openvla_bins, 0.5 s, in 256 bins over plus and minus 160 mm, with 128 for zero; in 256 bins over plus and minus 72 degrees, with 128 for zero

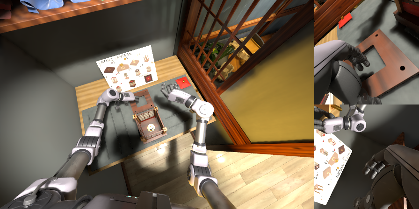R 71 -106 605, -23 -80 55, -97 16 -18, 50, tips 15 14 124, 23 79 125, 5 79 125, -11 40 66, -27 38 60. L -201 -13 885, -1 36 93, -92 35 -14, 66, tips 14 -6 124, 24 -87 125, 5 -88 125, -11 -40 66, -27 -38 60. Base. Camera 879, 0 -36 -93

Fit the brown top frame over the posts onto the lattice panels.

128 128 128 128 128 128 132 128 128 128 128 128 128 128 128 128 128 128 128 128 128 128 127 134 146 128 128 128 137 128 121 128 127 135 128 128 133 128 128 128 128 128 128 128 128 128 128
